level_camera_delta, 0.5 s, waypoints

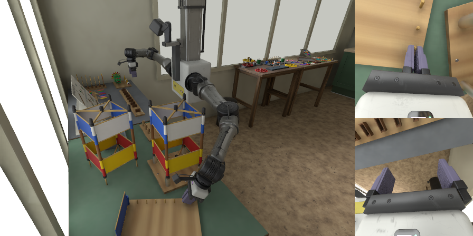R -379 480 1644, 0 100 0, -38 0 92, 94. L 34 647 520, -47 88 -1, -2 0 100, 5. Camera 676, 0 48 87, 100 1 0

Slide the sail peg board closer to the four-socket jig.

R500500500500500500500 L496500499500525500495
